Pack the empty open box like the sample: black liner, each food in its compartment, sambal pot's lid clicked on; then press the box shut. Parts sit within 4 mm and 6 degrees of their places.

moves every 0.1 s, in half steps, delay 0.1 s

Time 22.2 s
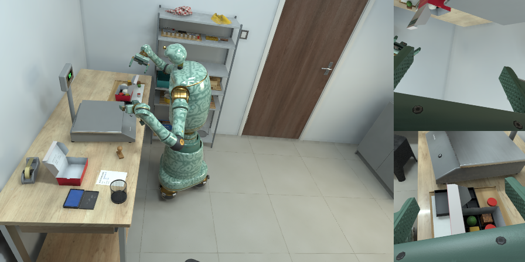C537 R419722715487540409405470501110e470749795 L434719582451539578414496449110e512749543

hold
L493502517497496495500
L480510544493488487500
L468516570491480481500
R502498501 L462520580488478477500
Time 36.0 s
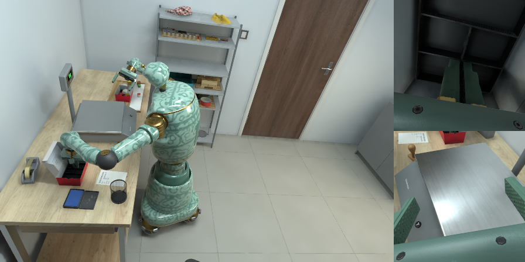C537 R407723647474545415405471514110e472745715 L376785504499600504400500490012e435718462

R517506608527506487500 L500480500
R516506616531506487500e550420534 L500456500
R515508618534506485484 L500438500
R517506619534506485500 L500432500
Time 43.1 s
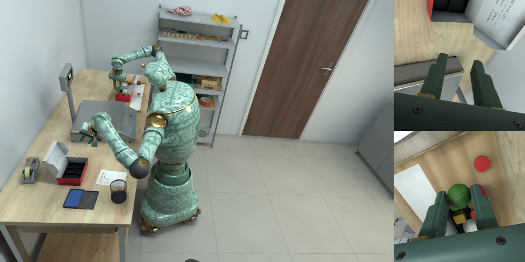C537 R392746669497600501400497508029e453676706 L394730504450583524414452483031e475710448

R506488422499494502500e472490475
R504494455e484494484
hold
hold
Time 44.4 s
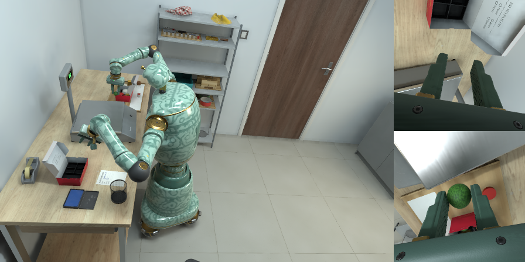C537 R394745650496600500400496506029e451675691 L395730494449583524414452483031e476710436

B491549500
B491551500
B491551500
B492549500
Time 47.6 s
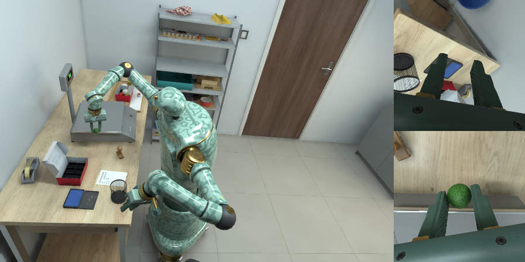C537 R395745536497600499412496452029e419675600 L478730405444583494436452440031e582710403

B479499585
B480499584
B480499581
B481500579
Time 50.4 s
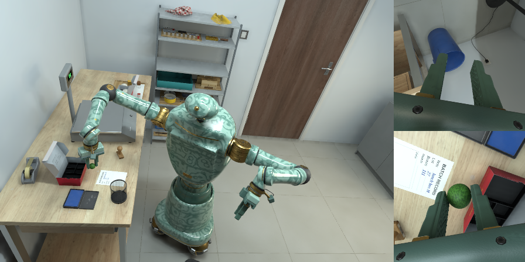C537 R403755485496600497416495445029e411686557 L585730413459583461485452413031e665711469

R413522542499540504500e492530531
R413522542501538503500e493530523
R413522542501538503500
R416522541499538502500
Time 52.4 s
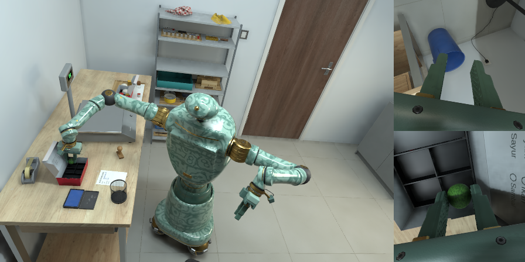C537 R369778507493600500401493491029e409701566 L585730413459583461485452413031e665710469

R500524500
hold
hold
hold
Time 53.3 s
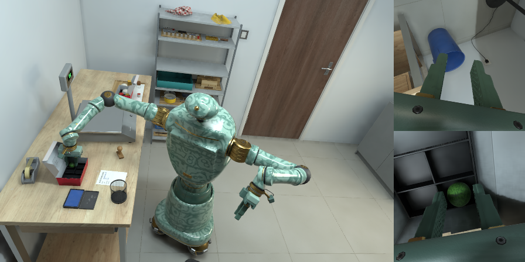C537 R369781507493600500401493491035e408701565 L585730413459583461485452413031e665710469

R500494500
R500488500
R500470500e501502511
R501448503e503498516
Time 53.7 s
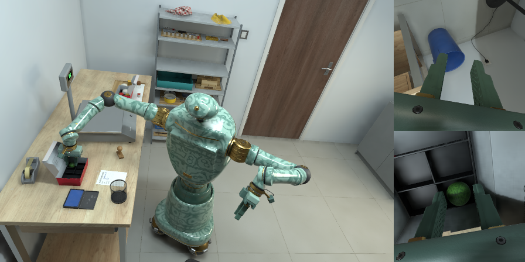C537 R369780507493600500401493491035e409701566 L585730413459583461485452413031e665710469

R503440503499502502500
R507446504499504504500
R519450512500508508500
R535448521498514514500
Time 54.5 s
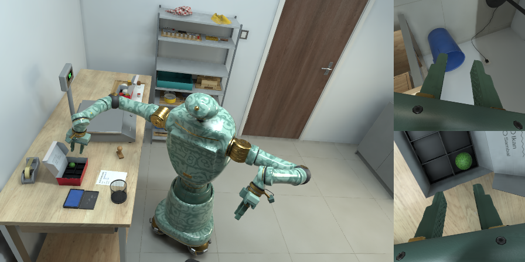C537 R379757513477597496403478506035e414722584 L585730413459583461485452413031e665710469

R512450575492526525504e533532556
R498454579493524523500e535500563
R488458578493522521500e537486564
R478458583495524524500e542480568
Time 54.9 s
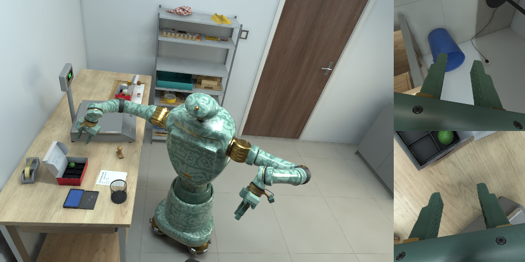C537 R381747529461592495410463524044e421726597 L585730413459583461485452413031e665710469

R470460589494526525500e547486565
R463464591492526525500e550490562
R462470587492524525500e550496553
R463474577493522523500e543500543
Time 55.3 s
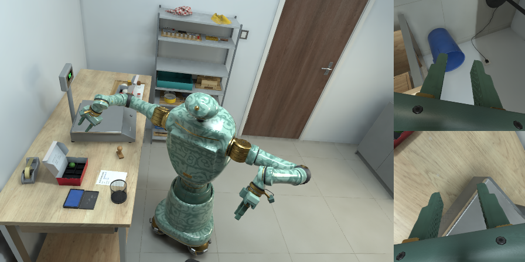C537 R375740547445583499424450542044e431724609 L585730413459583461485452413031e665711469

R470478562494518519500e539496531
R484488537498510512500
R494496513
hold
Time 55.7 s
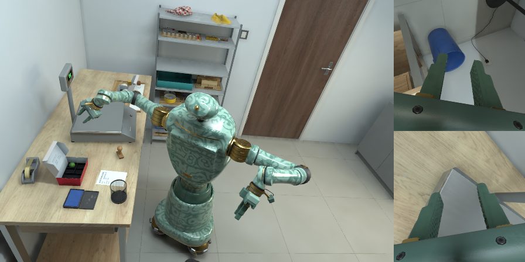C537 R370736558436576502435444551044e437724614 L585730413459583461485452413031e665710469

R500500500
hold
B498497497
B494493491
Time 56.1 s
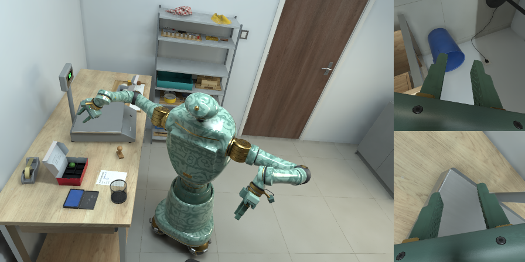C537 R369736558435576503435443551044e436724614 L584730413459583462485452413031e665710469

B490489485
B486485479
B483481474
B479477468
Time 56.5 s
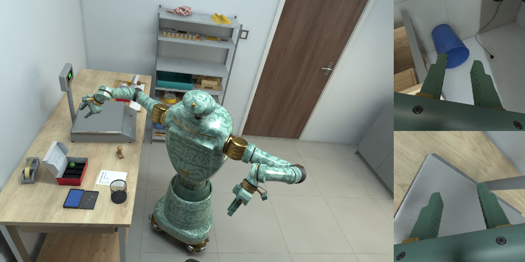C537 R367736576436576507438443555044e437724628 L573730419457583464480452414031e657710470

B476473464
B472470459
B470467456
B468465452
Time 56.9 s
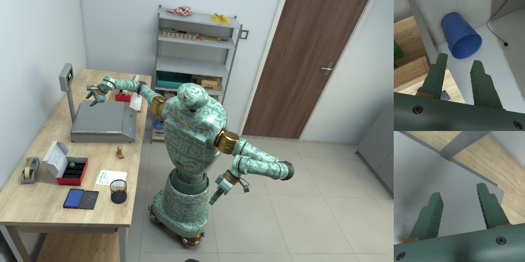C537 R365736613437576514445443561044e441724656 L552730433453583469470452417031e641710474

B466463449
B464462447
B463461446
B463461446
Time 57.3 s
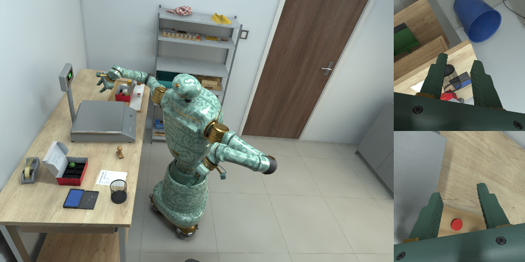C537 R369736661440576523455444569044e451724692 L526730455449583477458452423031e621710481

B463460445
B463461446
B464462448
B466464450
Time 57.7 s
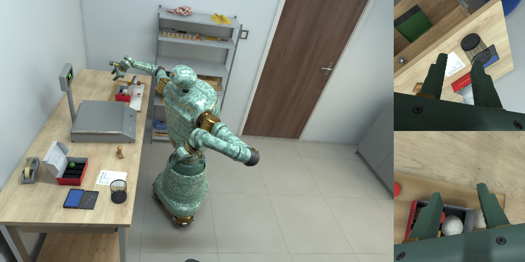C537 R381736710444577532466444575044e467724728 L504730481446583485446452431031e601710492

B468465452
B470468455
B473470460
B476474464
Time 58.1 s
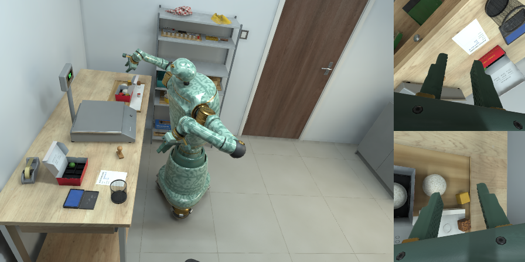C537 R397736748449577539477444579044e484724755 L489730506445583492438452438031e587710504

B480477469
B483481474
B487485480
B490489486
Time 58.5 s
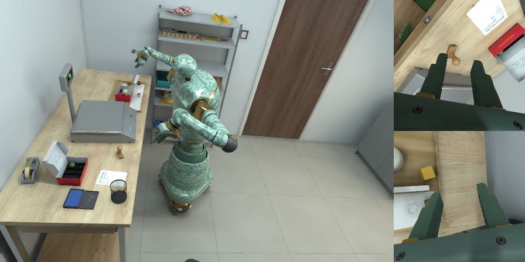C537 R409736770452577543483444581044e496724770 L481730521444583496433452443031e579710511

B495494492
R501498498
hold
hold
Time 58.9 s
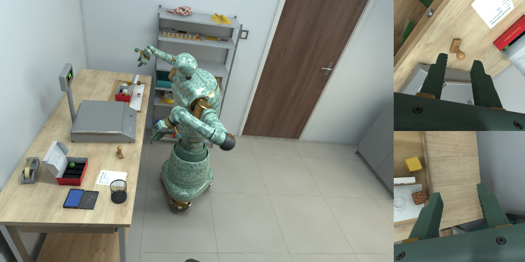C537 R411736773453576544484444581044e499724772 L480730523444583497432452444031e577710513

hold
hold
hold
R497526497492502487500
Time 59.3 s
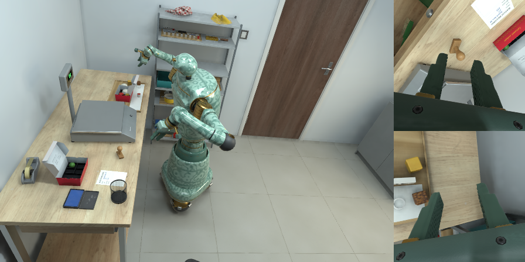C537 R411736773453576544484443581044e498724772 L480730524444583497432452444031e577710513

R495554496485504474500
R493566496480506469500
R495562494480506469500
R500552494480506469500
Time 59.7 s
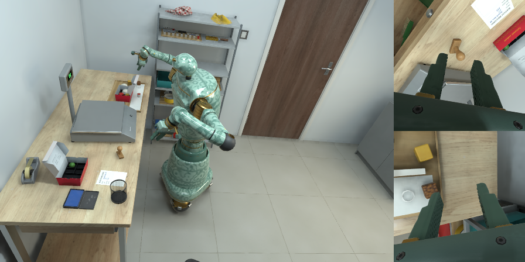C537 R410748773471589535477458588044e492721772 L480730524444583497432452444031e577710513

R502544494480506469500e456494499
R502540494479506468500e456496494
R502538494479506468500e456492494
R504544495481506467500e456490494
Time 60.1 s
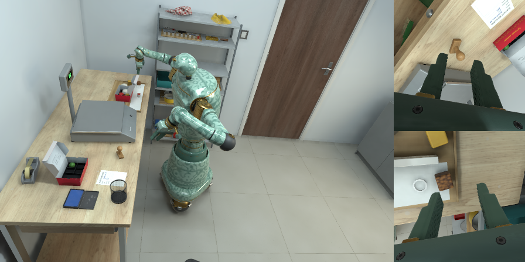C537 R410757771495598521474478594044e482719771 L480730524444583497432452444031e577710513

R504548495481506467500e455498490 Le498500499
R506550495480504469500
R506550495483504474500
R507552498488504484500
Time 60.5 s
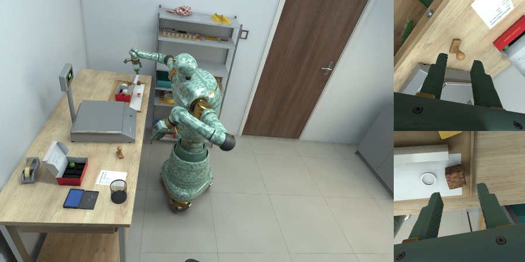C537 R411768770518598507474497597044e473718769 L480730524444583497432452444031e577710513

R506548500495502494500
R506530500
hold
hold
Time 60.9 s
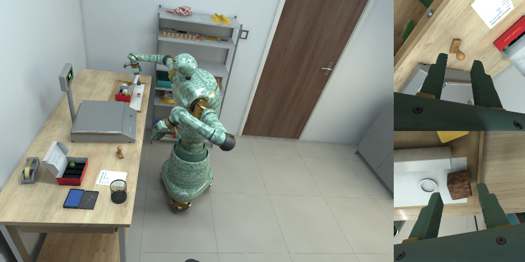C537 R412775770520598505475500597044e473719769 L480730524444583497432452444031e577710513

hold
hold
R503518503500500500497
R508534502500500500496
R508526502
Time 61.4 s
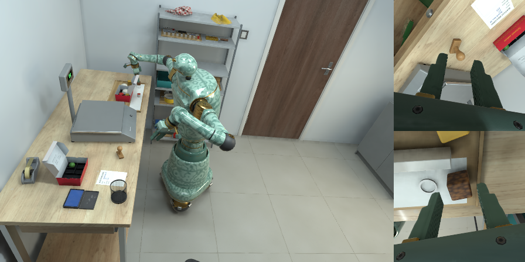C537 R413777770520598505475500597040e474720769 L480730523444583497432452444031e577710513

R504508501500500500497
hold
hold
hold
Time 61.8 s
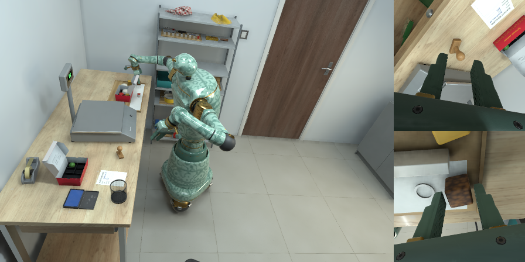C537 R413780770520598505475500597037e474720769 L480730524444583497432452444031e577710513

hold
R500500500500500500497
R500500500500500500496
hold
R500498500500500500497
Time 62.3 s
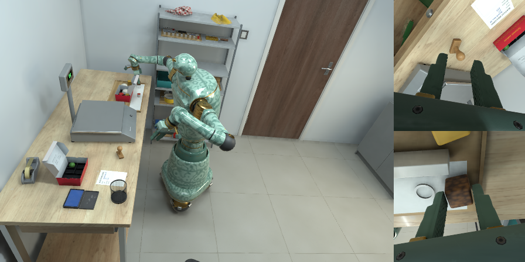C537 R413780770520598505475500597033e474720769 L480730524444583497432452444031e577710513

hold
R500498500500500500497
hold
hold
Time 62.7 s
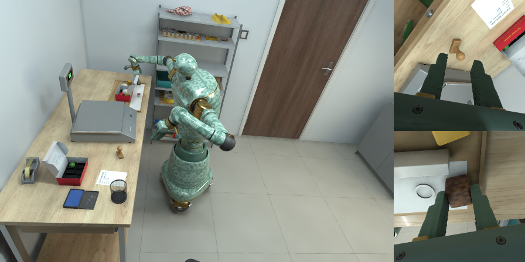C537 R413780770521598505475500597029e474720769 L480730524444583497432452444031e577710513

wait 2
R498474499
R494448498501498503500
R488438492504492508500
R482440484504486514500
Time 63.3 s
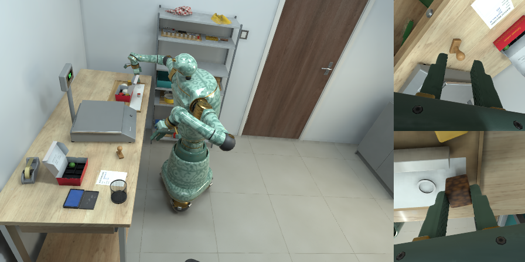C537 R412773770519598506474499597029e474719769 L480730524444583497432452444031e577710513

R472436470506480521500
R464432455507476525500
R455436438509474526500
R447442427509474526500
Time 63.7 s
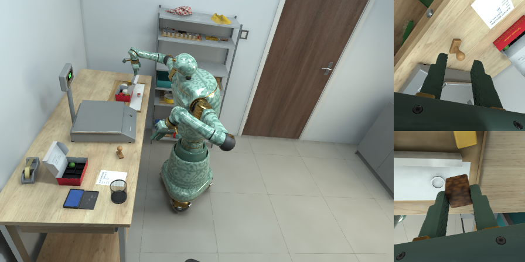C537 R406759763502599512461490591029e473718769 L480730524444583497432452444031e577710513

R445452420509474526500
R449460421506474527500
R453470429506474527500
R458476439506474527500
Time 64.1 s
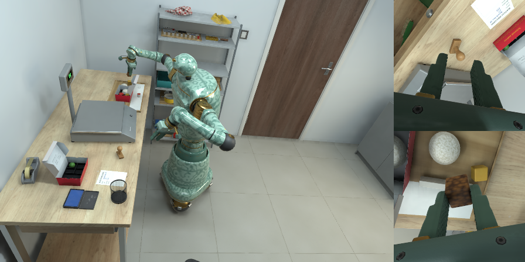C537 R394750746480597517448475581029e467716767 L480730523444583497432452444031e577710513

R460480441508472528500
R460482441508472528500
R462482442506474527500
R464484447505478523500
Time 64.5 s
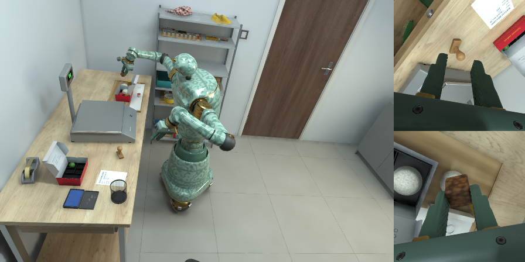C537 R385746734459589517439459568029e464714766 L480730524444583497432452444031e577710513

R479488468502486513500
R492496487500494506500
R500498500
hold
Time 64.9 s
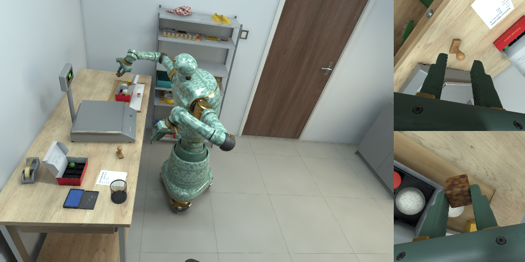C537 R381744728450585515438452562029e462714765 L480730524444583497432452444031e577710513

hold
B502502502
B504505506
B507508511
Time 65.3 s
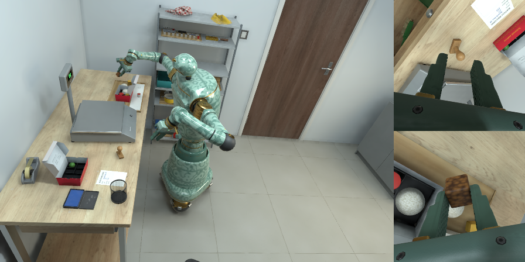C537 R381744727449585514438452562029e461714764 L480730523444583497432452444031e578710512

B510512516
B514516521
B517519525
B519522529
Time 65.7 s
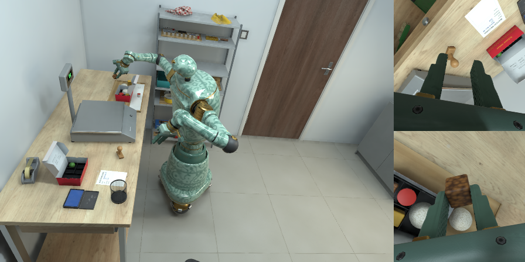C537 R375744712449585512434452559029e453714751 L485730513444583494435452441031e583710506

B521525533
B523527536
B525530539
B527532542
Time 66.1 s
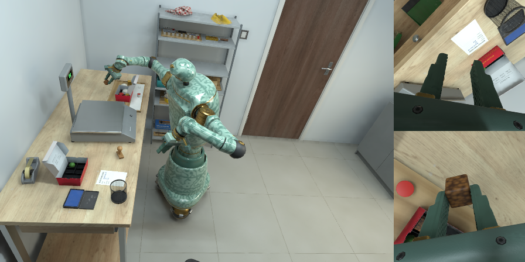C537 R366744681448585507429452552029e439714727 L495730494445583489441452435031e594710497

B528534544
B529535546
B530536547
B531537548
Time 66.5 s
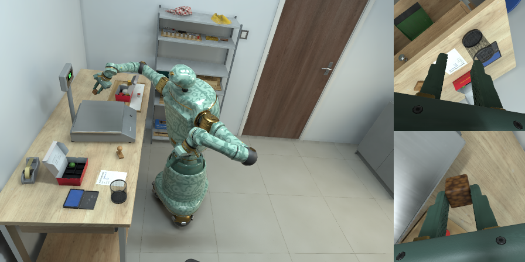C537 R359744640447585500423452542029e425714694 L511730471447583482450452427031e609710486

B531538548
B530538549
B530537548
B530535547
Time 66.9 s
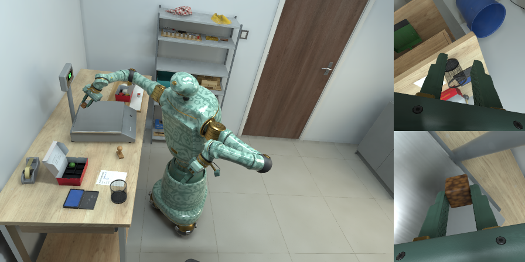C537 R357744594448585493418452531029e415714656 L532730448450583475461452421031e627710478

B529534545
B527533543
B526531540
B524529538
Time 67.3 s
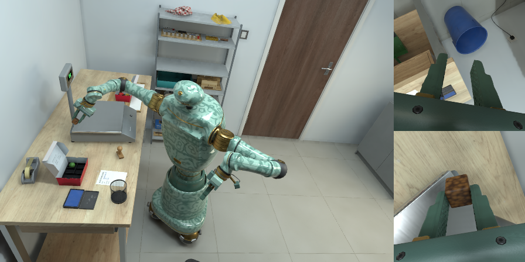C537 R361744552449585486414452520029e410714623 L553730430454583468472452417031e643710472

B522526535
B520524531
B518520526
B515517522
